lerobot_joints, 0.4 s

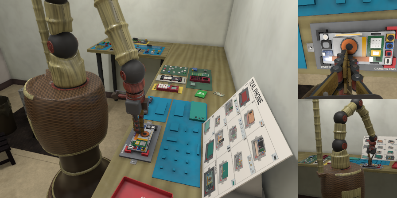R joints 70 6 43 103 14 32 -39, 217 -397 40, 10 9 -99, -67 -73 -13, 0. Torso joints 210. Camera -65 -991 577, 42 75 -51, 88 -48 2
{"j1.pos": 69.5, "j2.pos": 5.6, "j3.pos": 43.1, "j4.pos": 102.7, "j5.pos": 14.0, "j6.pos": 32.0, "j7.pos": -39.3, "grip.pos": 0, "t1.pos": 210.1}

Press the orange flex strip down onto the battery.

{"j1.pos": 69.3, "j2.pos": 6.0, "j3.pos": 42.9, "j4.pos": 102.7, "j5.pos": 13.1, "j6.pos": 32.8, "j7.pos": -38.2, "grip.pos": 0, "t1.pos": 208.7}
